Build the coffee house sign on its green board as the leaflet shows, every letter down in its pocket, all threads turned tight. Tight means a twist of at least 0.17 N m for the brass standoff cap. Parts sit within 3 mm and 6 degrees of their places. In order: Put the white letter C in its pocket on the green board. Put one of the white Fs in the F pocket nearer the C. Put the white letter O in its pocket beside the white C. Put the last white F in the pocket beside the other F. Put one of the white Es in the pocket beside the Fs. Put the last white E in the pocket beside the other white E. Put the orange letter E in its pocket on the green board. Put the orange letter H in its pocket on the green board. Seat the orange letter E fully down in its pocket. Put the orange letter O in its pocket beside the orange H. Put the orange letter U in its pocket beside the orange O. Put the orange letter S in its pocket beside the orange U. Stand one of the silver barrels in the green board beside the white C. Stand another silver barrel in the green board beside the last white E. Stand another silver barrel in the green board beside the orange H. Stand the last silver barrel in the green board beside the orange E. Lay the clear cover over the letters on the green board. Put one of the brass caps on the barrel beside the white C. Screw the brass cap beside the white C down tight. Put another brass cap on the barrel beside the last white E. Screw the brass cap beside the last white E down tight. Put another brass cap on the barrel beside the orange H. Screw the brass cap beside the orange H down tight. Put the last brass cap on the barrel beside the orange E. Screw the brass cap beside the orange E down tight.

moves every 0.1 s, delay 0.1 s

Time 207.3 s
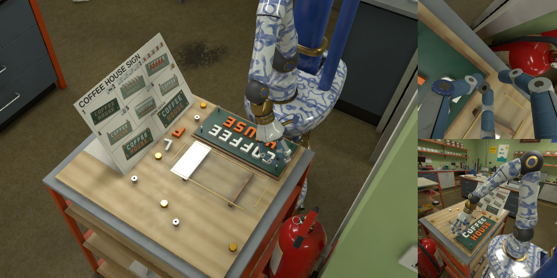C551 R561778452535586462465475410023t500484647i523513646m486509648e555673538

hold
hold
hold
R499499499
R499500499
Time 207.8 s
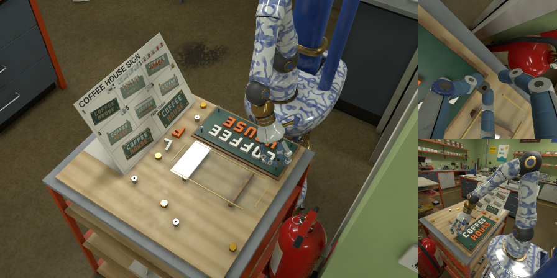C551 R562778451535586462465475410023t500484647i523513646m486509648e554673537

R499502500
R500504500
R500505500
R500505500
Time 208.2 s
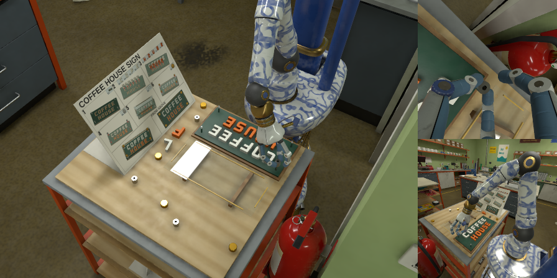C551 R561779451535586462465475410023t500484647i523513646m486509648e553674537

R500505500
R500505500
R500505500
R500505500
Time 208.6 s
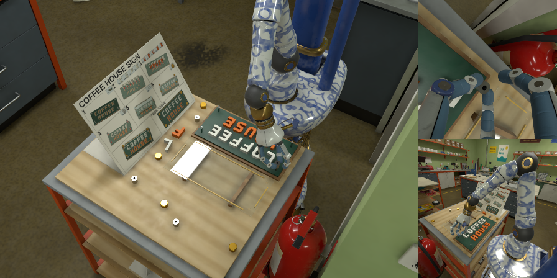C551 R561782451535586462465475410023t500484647i523513646m486509648e551674536

R501505500
R501505500
R500505500
R500505500
